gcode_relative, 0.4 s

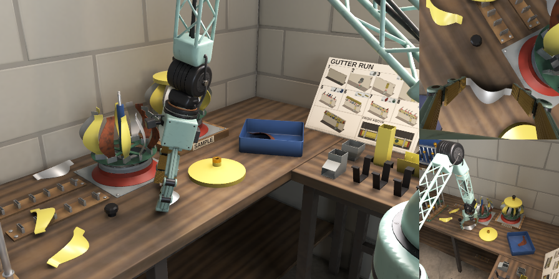R 743 -5 803, 18 19 -97, 79 -61 3, 136. Base. Camera -42 624 1371, 64 -67 -38, -73 -69 -1

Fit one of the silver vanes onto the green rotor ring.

G91 G1 X-19.6 Y-8.4 Z16.8 A0.3 B-0.2 C10.4 S123.3
